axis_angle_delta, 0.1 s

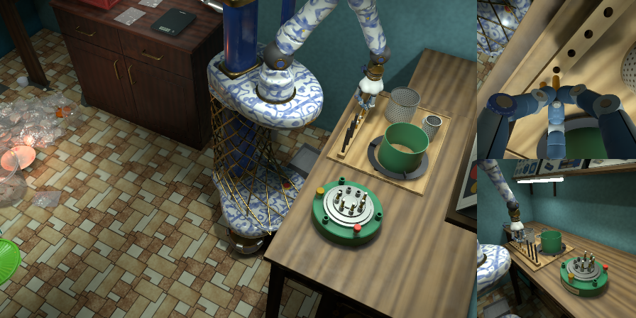R 293 286 104, 0 0 -100, 85 52 0, 3, tips 0 -9 146, 8 5 146, -9 5 146. Base. Camera 1014 -939 1340, -51 40 -76, 62 78 0

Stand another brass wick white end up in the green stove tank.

position: 2.3 -2.3 4.1; rotation: -0.83 0.45 -0.32 0.1; gripper: 0.0; thumb: 0.0 1.2 -0.7; index: -1.6 -0.9 -1.1; middle: 1.6 -0.8 -1.0
